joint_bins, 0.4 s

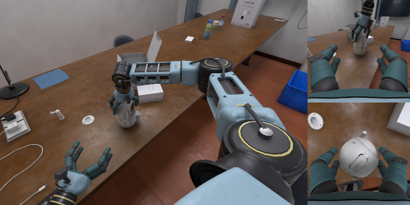R joints 79 57 -88 93 -109 73 -37, 561 -307 135, 26 -7 -96, -24 -97 0, 92, tips 19 -55 131, 19 53 131, -19 53 132, -19 -58 131. L joints 0 22 -41 115 -121 16 -132, 428 -79 169, 54 -84 -5, -84 -54 0, 96, tips 19 56 131, 19 -56 131, -19 -56 132, -19 56 131. Torso joints 682. Camera 111 -59 636, 51 -50 -70, -71 -71 0

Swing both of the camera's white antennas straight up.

137 131 133 134 134 141 126 247 128 122 128 128 133 128 128 133 128 128 124 129 128 128 128 128 128 128 128 220 128 128 128 128 128 128 128 128 128 128 128 128 128
